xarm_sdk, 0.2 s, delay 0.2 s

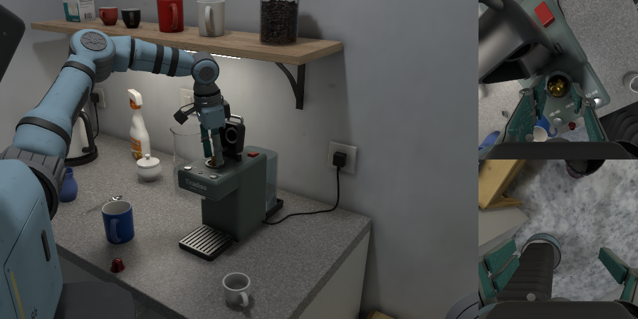R 552 -212 149, 0 0 -100, 0 -100 0, 120. L 378 545 253, 11 15 -98, 20 -97 -12, 40. Camera 274 -481 698, 14 90 -41, 99 -16 -1
right.set_servo_cartesian([552.4, -212.3, 149.2, -180.0, 0.0, 0.0])
right.set_gripper_position(850)
left.set_servo_cartesian([377.6, 545.3, 252.6, -172.8, -7.6, 10.5])
left.set_gripper_position(286)

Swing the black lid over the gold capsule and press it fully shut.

right.set_servo_cartesian([552.4, -212.1, 149.2, -180.0, 0.0, 0.0])
left.set_servo_cartesian([377.5, 546.6, 289.7, -172.1, -9.3, 11.0])
left.set_gripper_position(243)
